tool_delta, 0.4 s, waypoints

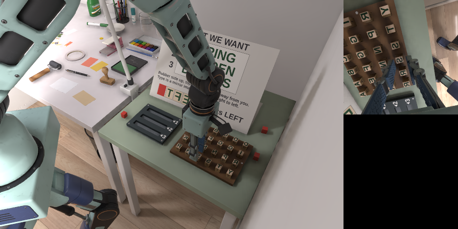R 75 618 455, 0 100 -1, -55 -1 -83, 28. Base. Camera 673, 0 71 70, 100 1 0

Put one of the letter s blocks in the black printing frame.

R500499513500500500500 B500500500
